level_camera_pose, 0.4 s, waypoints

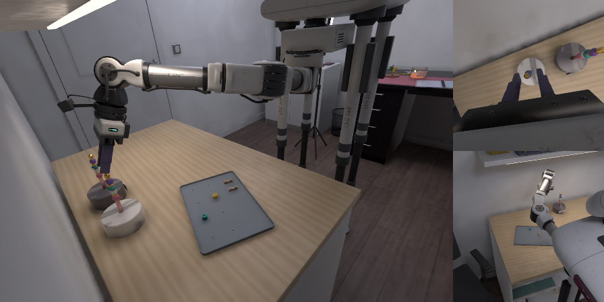R -332 263 463, -33 91 -24, -58 0 81, 33. Base. Camera 458, -5 48 88, 100 9 0
R417566366467591476442500581033 B500500500

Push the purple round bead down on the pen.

R420554381464590477447501585080
